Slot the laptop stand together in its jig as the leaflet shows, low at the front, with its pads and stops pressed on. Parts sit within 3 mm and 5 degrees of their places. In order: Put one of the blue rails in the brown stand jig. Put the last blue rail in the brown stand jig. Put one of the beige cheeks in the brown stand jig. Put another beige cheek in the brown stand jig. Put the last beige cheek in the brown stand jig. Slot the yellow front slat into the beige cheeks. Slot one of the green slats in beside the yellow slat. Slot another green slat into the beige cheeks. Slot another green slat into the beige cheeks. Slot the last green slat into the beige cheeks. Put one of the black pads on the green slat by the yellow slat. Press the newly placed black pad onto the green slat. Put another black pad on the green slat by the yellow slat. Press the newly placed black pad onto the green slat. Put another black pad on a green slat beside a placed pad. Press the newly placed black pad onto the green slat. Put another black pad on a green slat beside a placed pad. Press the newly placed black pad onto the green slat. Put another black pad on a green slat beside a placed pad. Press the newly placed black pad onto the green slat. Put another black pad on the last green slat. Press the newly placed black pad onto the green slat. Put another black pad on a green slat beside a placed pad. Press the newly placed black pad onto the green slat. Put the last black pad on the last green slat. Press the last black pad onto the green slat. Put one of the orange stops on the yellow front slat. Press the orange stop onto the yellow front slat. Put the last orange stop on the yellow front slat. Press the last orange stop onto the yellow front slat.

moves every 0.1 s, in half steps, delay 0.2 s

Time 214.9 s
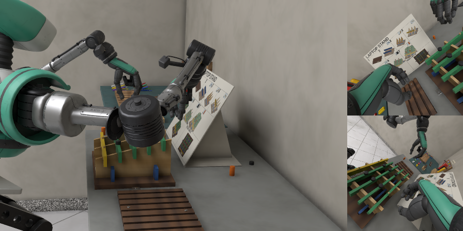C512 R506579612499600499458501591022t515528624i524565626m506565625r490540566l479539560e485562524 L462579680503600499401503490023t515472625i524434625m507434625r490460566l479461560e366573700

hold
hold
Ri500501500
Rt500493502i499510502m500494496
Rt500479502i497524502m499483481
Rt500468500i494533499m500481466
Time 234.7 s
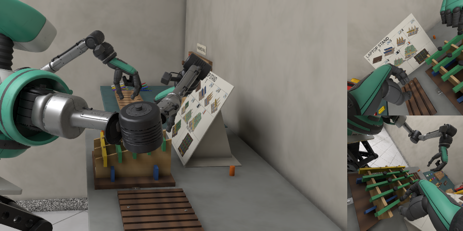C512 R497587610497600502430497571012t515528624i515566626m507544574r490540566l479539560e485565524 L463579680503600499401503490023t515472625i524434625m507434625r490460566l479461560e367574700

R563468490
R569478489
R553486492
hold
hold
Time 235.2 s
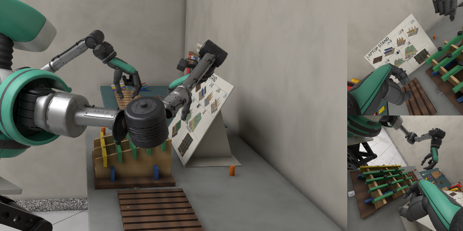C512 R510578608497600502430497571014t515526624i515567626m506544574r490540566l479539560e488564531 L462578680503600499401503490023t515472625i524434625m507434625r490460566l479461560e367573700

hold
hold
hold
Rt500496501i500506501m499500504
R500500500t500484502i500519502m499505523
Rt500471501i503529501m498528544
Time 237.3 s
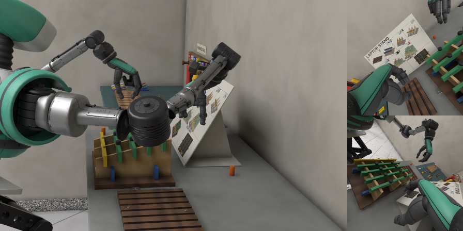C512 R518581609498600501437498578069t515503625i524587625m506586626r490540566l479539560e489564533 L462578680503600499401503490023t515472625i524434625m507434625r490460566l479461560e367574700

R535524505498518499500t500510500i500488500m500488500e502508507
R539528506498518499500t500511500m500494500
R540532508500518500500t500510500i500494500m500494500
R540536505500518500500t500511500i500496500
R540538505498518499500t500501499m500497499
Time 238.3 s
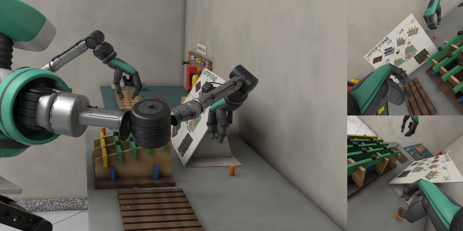C512 R539598613498600500466499594023t515527624i524564625m506564625r490540566l479539559e490568538 L462579680503600499401503490023t515472625i524434625m507434625r490460566l479461560e366573700

R530546504500514497500i500501500
R527544505500514500500
R525538505500512500500
R519532503500510500500
R514524502498506499500
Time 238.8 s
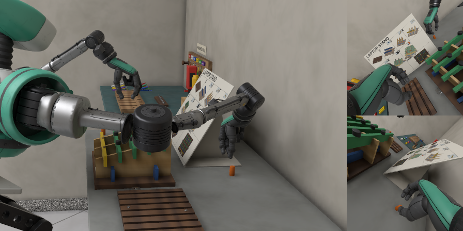C512 R546609614498600500478500598023t515528624i524565625m506566625r490540566l478539560e490571541 L462578680503600499401503490023t515472625i524434625m507434625r490460566l479461560e366573700

hold
R502504501
hold
hold
hold
hold
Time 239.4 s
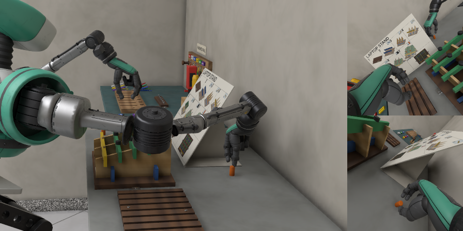C512 R549615614499600499483501598023t515528624i524565625m506566625r490540566l478539560e491572543 L462579680503600499401503490023t515472625i524434625m507434625r490460566l479461560e366573700

R498498499
R498496499
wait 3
R500512500e500496497
R500522500500502500500
R500530500
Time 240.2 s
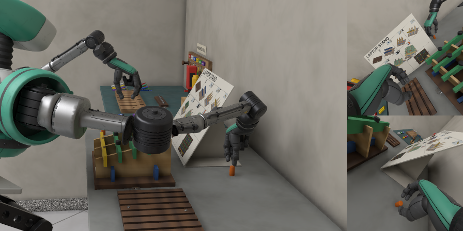C512 R549615614499600499483500598023t515528624i524565625m506566625r490540566l478539560e491572543 L462579680503600499401503490023t515472625i524434625m507434625r490460566l479461560e366573700

R499530502t500503500i500498500m500498500
R499522502t500505500i500496500m500496500
R498512499t500505500i500496500m500496500
Rt500505500i500495500m500496500
Rt500504500i500495500m500496500
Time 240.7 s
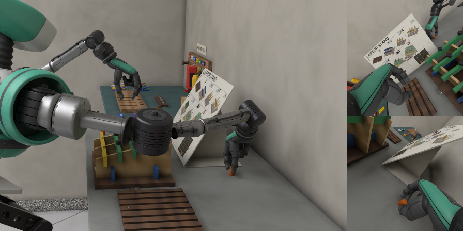C512 R549621614498600499484501599019t515530624i524564625m506564625r490540566l478539560e490574542 L462579680503600499401503490023t515472625i524434625m507434625r490460566l479461560e366573700

Rt500504500i500495500m500496500
Rt499500500i500495500m500501500
R500500500i500495500m500501500
R500496500t500506498i499499499m500497499
R497476500500496500500t501512496i499498498m500494498r500500497l500500497
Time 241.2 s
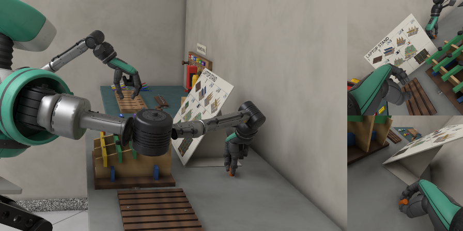C512 R549622614499600499484501599011t515533625i524557626m506561625r490540566l478539560e490574542 L462579680503600499401503490023t515472625i524434625m507434625r490460566l479461560e366573700

R490452499500490500500t502508498i499500499m500496499l501500497
R469432497500486500500t501508498i499497499r500500497
R441424493500484500500t501508498m499495498r500500497l501501498
R417418488500480500500i499495499l501500498
R399420486500478500500t501510497i499495498r500500497l500500498
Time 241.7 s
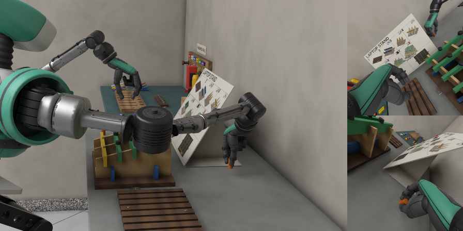C512 R547614614499600499478501598009t516535624i524558625m507560626r490540563l479539557e490571541 L462579680503600499401503490023t515472625i524434625m507434625r490460566l479461560e366573700

R389422486500476500500t501511497i499494498m500494498r500500497l500500498
R382428485500476503500t501512496m500494497l500500498
R377434486500476503500r500501497l500501498e482480453
R374442486500474503500l500501498e482476459
R370454488500474503500
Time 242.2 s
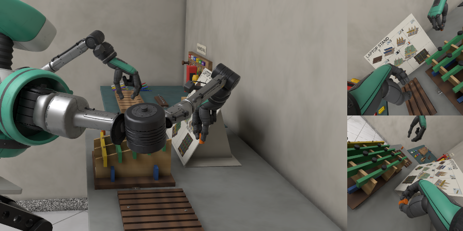C512 R519592610500600499458501591008t516536624i523557625m506560625r490540559l479540553e485566524 L462579680503600499401503490023t515472625i524434625m507434625r490460566l479461560e366573700

R364466488500474503500
R361482491500476503500r500501499l500501499
R361496491499476502500
R363512493499478502500
R369522495500478503500t500511497r499501499
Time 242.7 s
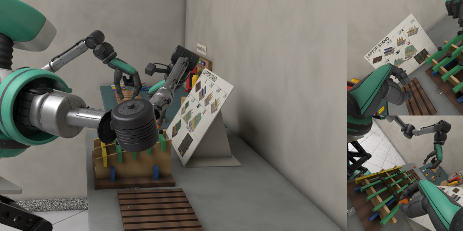C512 R485583607500600499439500579007t516536624i523557625m506560625r490541557l478541551e480562515 L462579680503600499401503490023t515472625i524434625m507434625r490460566l479461560e366573700

R383530496500480503500
R400536498500482503500
R432544498500486503500
R460544498500490503500
R483528499
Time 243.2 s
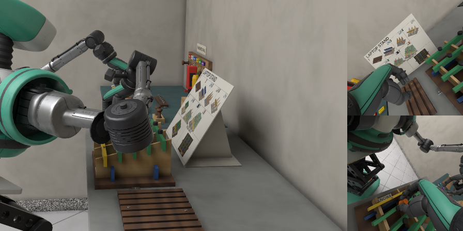C512 R456590606500600499426501567008t515536624i523557625m506560625r490542556l478542551e479562512 L462579680503600499401503490023t515472625i524434625m507434625r490460566l479461560e366573700

R493510499502498501500t500507497i499496498m500495498r500501500
hold
hold
R500508500498500499500t500508498i500497499
R501516498500500497500
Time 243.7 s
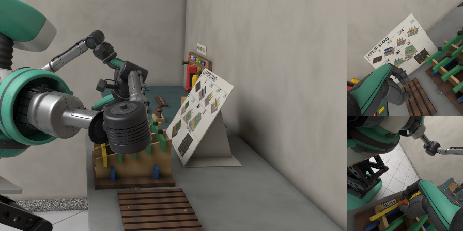C512 R452594606499600499424500565008t515535624i523556625m506560625r490543556l478542551e478563511 L462578680503600499401503490023t515472625i524434625m507434625r490460566l479461560e366573700

R500518497
R500516497
R500510500
hold
hold
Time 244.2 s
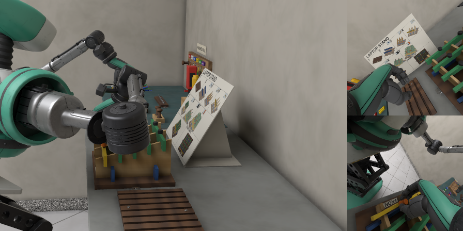C512 R452598605500600499424501565008t515535624i524556625m506560625r490543556l478542551e477563510 L462579680503600499401503490023t515472625i524434625m507434625r490460566l479461560e366573700

Rt500509497
Rt500507498m500496498
Rt500502500i500499500m500499500
Rt500499500i500501500m500501500
Rt500499500m500501500
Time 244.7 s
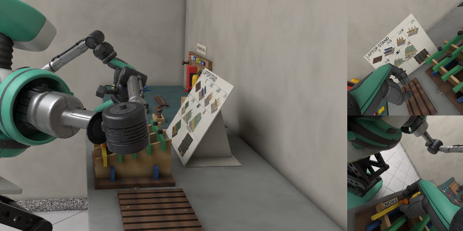C512 R452598605500600499424501565008t515536624i524557625m506560625r490543556l478542551e477563510 L462579680503600499401503490023t515472625i524434625m507434625r490460566l479461560e366573700

Rt500498500i500502500m500502500
Rt500498500i500503500m500502500
hold
Rt500498500i500502500r500499502l500499502
R500498500t500498500i500503500r500497504l500499503
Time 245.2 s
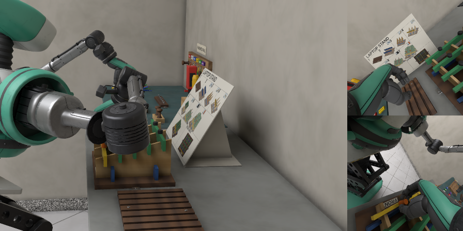C512 R452598605500600499424501565014t515533625i524559625m506563625r490543556l478542551e477563510 L462579680503600499401503490023t515472625i524434625m507434625r490460566l479461560e366573700

R500488500t500496500i500505501m500502500r500498506l501498506
R500476500r500500504l500499504
R502472501502500501500r500500503l500500503
R506476499503500505500r500500502l500500502
R519486495508500512500r500500502
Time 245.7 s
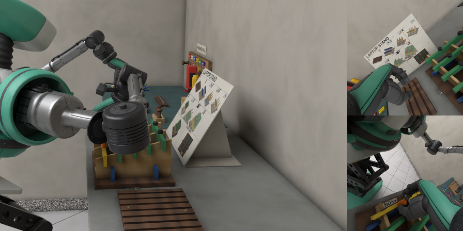C512 R452595605500600500424501565022t515529625i524565626m506565625r490541562l478540556e478563511 L462579680503600499401503490023t515472625i524434625m507434625r490460566l479461560e366573700

R530494492513500519500r500500502
R528504492513500516500r500500502l501500501
R517512496509500510500
R507522498
R503528500l500499501
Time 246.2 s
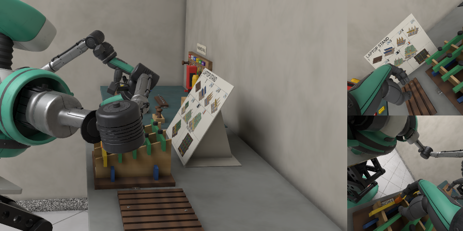C512 R457593605490599507424488564022t515528625i524565626m506565625r490541565l478540558e474561506 L462579680503600499401503490023t515472625i524434625m507434625r490460566l479461560e366573700

R501534498i499500500
R504538498
R507538498
hold
Ri499497501
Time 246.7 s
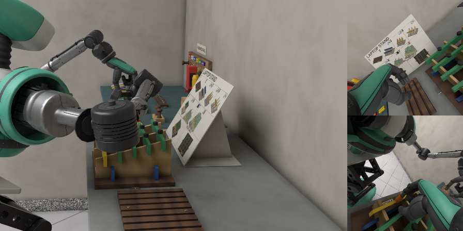C512 R457595604486598511425482564023t515528625i524567625m506565625r490541566l478539560e473561505 L461578680503600499401503490023t515472625i524434625m507434625r490460566l479461560e366573700

hold
Ri499496501
R506538499
R507538498i499496501
R508538496i499496501
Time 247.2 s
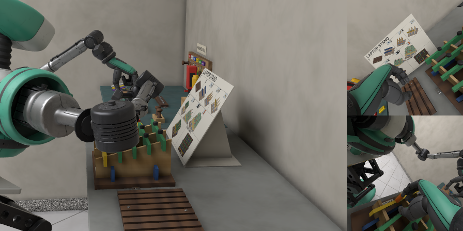C512 R457595604485598511425481564023t515528625i524567625m506565625r490541566l478539560e473561505 L461578680503600499401503490023t515472625i524434625m507434625r490460566l479461560e366574700

Ri499495501
R507538498494500492500
Ri498493500
hold
Ri498492499
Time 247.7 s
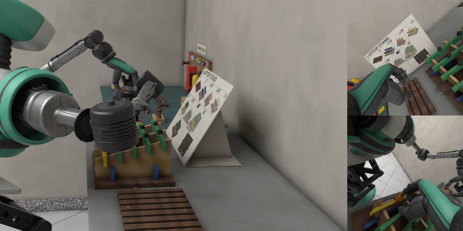C512 R458595604484598511425481564024t515528625i524568626m506565625r490541566l478539560e472561504 L461578680503600499401503490023t515472625i524434625m507434625r490460566l479461560e366574700

R506536499i499491499 L503504505
R503514500497500495500i499491499 L491520524
R502492501498502499500i499490499 L476540548500502503500
R504470501500508497500 L461560572500504503500
R514454502498514496500i499497499 L447572586500506503500
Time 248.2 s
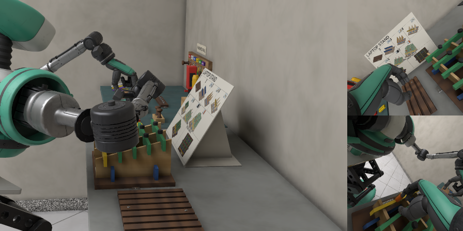C512 R458595604484598511425480564023t515528625i524566626m506565625r490541566l478539560e472561504 L460581683503600499401503490023t515472625i524434625m507434625r490460566l479461560e365574700

R540450499495520493500i501504500 L436580592500506503500
R567456501492524491500i501506500 L436580595500506503500
R593460504489528491500 L441582596500506503500
R606464505489530491500i500503500 L443580593500506503500
R610470506488530490500 L452570580e449508496
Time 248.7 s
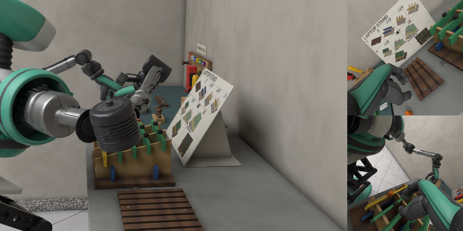C512 R468584604490599510436486575021t515528625i523563625m506565625r490541566l478539560e472560504 L446600705501600499400501495023t515472625i524434625m507434625r490460566l479461560e346583702

R606474505486528491500 L461552559502504501500
R593478504488524493500 L479528532
R576484503489520494500 L491512511
R546492502e515496520
hold
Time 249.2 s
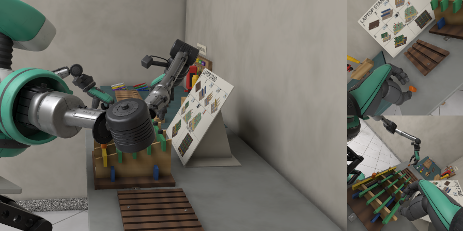C512 R496577605498600500457499590022t515528625i523565625m506565625r490541566l478539560e481563515 L436613720499600499400499499023t515472625i524434625m507434625r490460566l479461560e334586702

hold
hold
R500500500
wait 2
R500500500
L500500500
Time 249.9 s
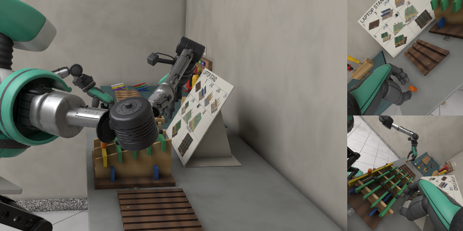C512 R498576606499600499458500591022t515528625i523565625m506565625r490541566l478539560e481562516 L436613720499600499400499499023t515472625i524434625m507434625r490460566l479461560e334586702

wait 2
L500516500
R500500500 L500530497
L498538499
L498532499t500496499i500502500m500503500
R500500500 L498522499t500494499i500504500m500505500
L498514499t500495500
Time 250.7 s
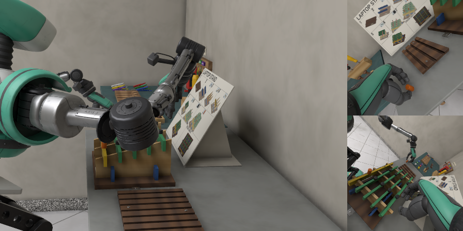C512 R499577606499600499458500591022t515528625i523565625m506565625r490541566l478539560e481562516 L436618720499600499400499499022t515472625i524434625m507434625r490460566l479461560e333587701

Lt500497500i500504500m500505500
Lt500497500i500504500m500505500
Lt500496500i500504500m500505500
Lt500501500i500505500m500501500
Lt500497499i499501500m500502499
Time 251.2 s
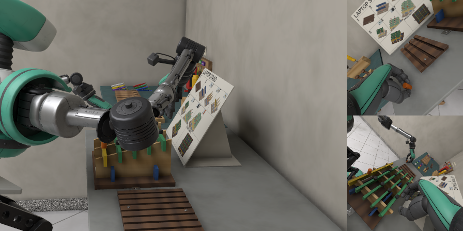C512 R499577606499600499458500591022t515528625i523565625m506565625r490541566l478539560e481562516 L436621720499600499400499499010t515467625i524440625m507442626r490460566l479461560e333589701

L500496500t501492497i499502499m499503498r500500499l500499498
L501474496500508500500t502488496i499503498m499505497r500500497l501500497
L503448487500516500500t501491497i499503498m500504498l501500497
L506434461500524500500t501492498i499504499r500500497l501499497
L509434430500532500500t500493498r500500497l501500497
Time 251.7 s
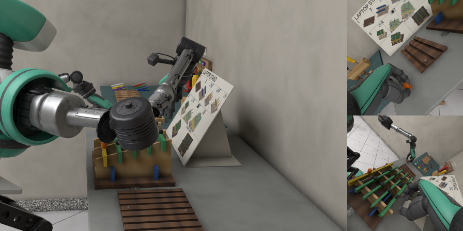C512 R499577606499600499458500591022t515528625i523565625m506565625r490541566l478539560e481562516 L436616719499600499400499504008t515465624i524441625m506443625r490460563l479461557e334587701

L514440399500538500500i499505499l500500498
L516444381500542500500t500492498r500500497l500500498
L517450371499546502500t500491498i499505498m499504499l500500498e544490503
L518454369499548502500t501490497i499506498m499505498r500499497l500499498e554488501
L516460368499548502500t501489497l500499498
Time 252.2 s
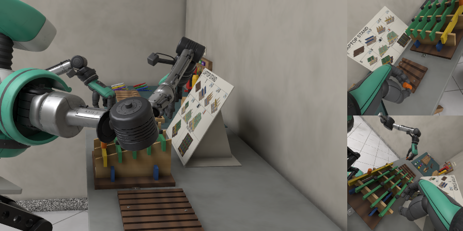C512 R499577606499600499458501591022t515528625i523565625m506565625r490541566l478539560e481562516 L440601694499600500407499537008t515465624i524441625m507443625r491460559l479460553e342585702

L518462366500548500500r499499498
L516466365500548500500r499499499l500499499
L516468365498548499500
L516474365497548500500
L516480368499544502500r500498499
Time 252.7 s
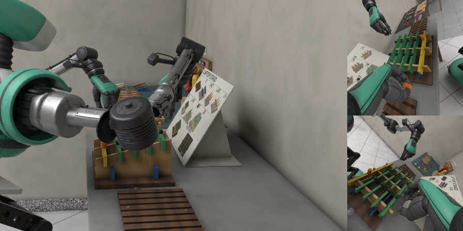C512 R499577606499600499458501591022t515528625i523565625m506565625r490541566l478539560e481562516 L444592660499600501431499572008t515465624i524441625m506443625r490459557l478459551e360583700

L515492382500540500500
L511506405498536499500
L507520438498530499500
L501530467500522500500
L500522487500512500500
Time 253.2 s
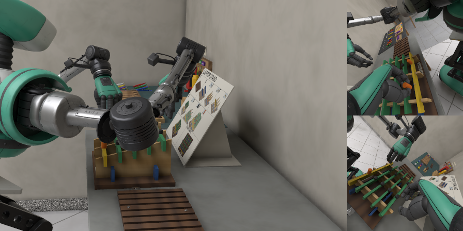C512 R499577606499600499458500591022t515528625i523565625m506565625r490541566l478539560e481562516 L448591633499600501460499592008t515465624i524441625m506443625r490457556l478459551e378583691

Le499500502
L500500500
hold
L499500502499500502500
L500504503497500503500
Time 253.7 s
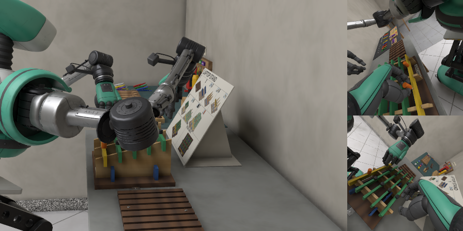C512 R499577606499600499458500591022t515528625i523565625m506565625r490541566l478539560e481562516 L448594632499600501465499594008t515465624i524441625m506443625r490457556l478459551e379584691

L502510504498500506500
L500514503498500506500
L500516500
L500516500
L500514500
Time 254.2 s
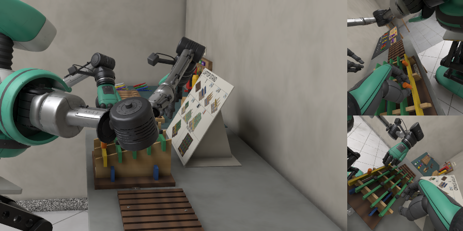C512 R499577606499600499458500591022t515528625i523565625m506565625r490541566l478539560e481562516 L448596632495600499465499594008t515465624i524441625m506443625r490457556l478459551e379585690

L499508502
hold
L500506500
hold
hold
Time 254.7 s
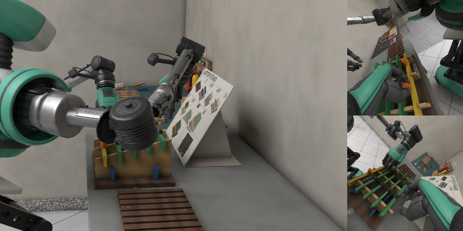C512 R499577606499600499458500591022t515528625i523565625m506565625r490541566l478539560e481562516 L448598632496600499465500594007t515465624i524441625m506443625r490457556l478459551e378586690

L500496500
L502490501t500489497i499506498m500504499l500499500
L503490503
hold
hold
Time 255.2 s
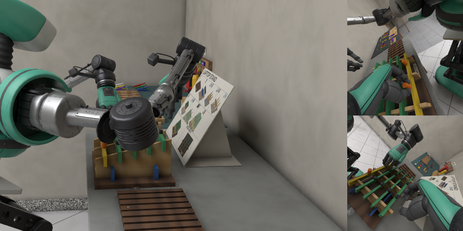C512 R499577606499600499458500591022t515528625i523565625m506565625r490541566l478539560e481562516 L449597632495600499465499594008t514465624i524441625m506443625r490457556l478458551e379585690

hold
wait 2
L498500496501500498500
L497500495
L498502496501500498500
L498504499
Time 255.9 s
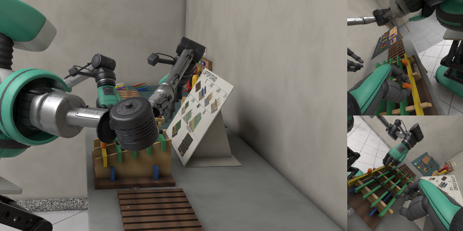C512 R499577606499600499458500591022t515528625i523565625m506565625r490541566l478539560e481562516 L448597632496600500465499594008t514464624i524441625m506443626r490457556l478458551e379585690

L500508500
L500512500
hold
hold
L500502500t503490497i498507498
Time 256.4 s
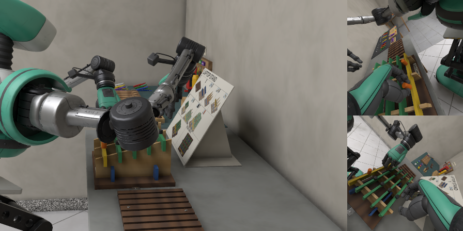C512 R499577606499600499458500591022t515528625i523565625m506565625r490541566l478539560e481562516 L449598632497600500465499594007t513464624i524441625m506443625r490457556l478458551e379586690

hold
hold
L496500499
hold
L496500499
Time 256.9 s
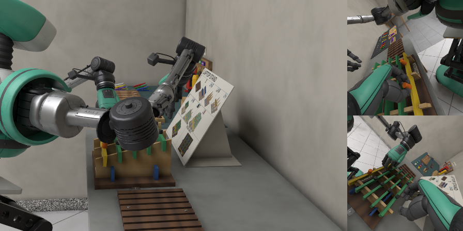C512 R499577606499600499458500591022t515528625i523565625m506565625r490541566l478539560e481562516 L448599632496600500465499594007t514465624i524441625m506443625r490457556l478458551e378586690

hold
hold
hold
Lt501495498i499504498m500502499
Lt499500500i500501500m500501500
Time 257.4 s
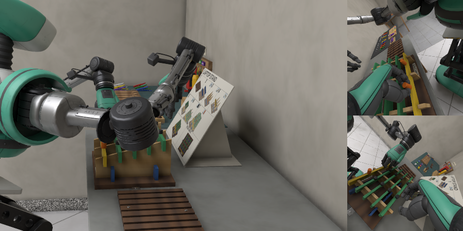C512 R499577606499600499458500591022t515528625i523565625m506565625r490541566l478539560e481562516 L448599632497600500465499594007t514465624i524441626m506444625r490457556l478458551e378586690

Lt500501500i500499500m500499500
Lt500501500i500498500m500498500
Lt500502500i500497500m500497500
Lm500497500
hold
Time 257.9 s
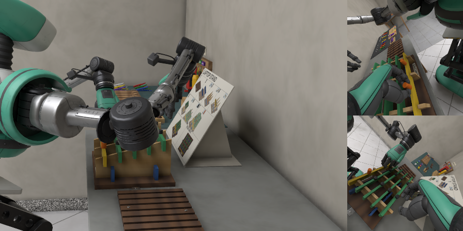C512 R499577606499600499458500591022t515528625i523565625m506565625r490541566l478539560e481562516 L448599632496600500465499594012t514467624i524438625m506442625r490457556l478458551e378586690

Lt501500500i500501500m500498500r500500503l500500502
L500494500t501504500i500497500m500494500r500503506l501502505
L500482500r500501504l501504505
L502472501r500502506l501502505
L502466504498500499500r500501505l500500503
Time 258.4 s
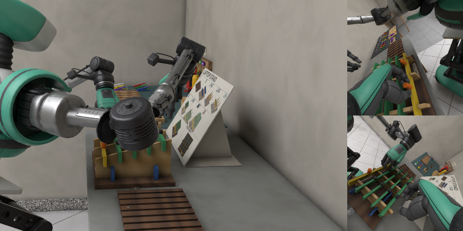C512 R499577606499600499458500591022t515528625i523565625m506565625r490541566l478539560e481562516 L448598632496600500465499594018t515470624i524436626m506437625r490459560l478459554e378586690

L500472513491500495500r500502503l500500503
L497486526481500489500r500500502
L497500531479498488500
L498506522485498493500
L501514508493500496500
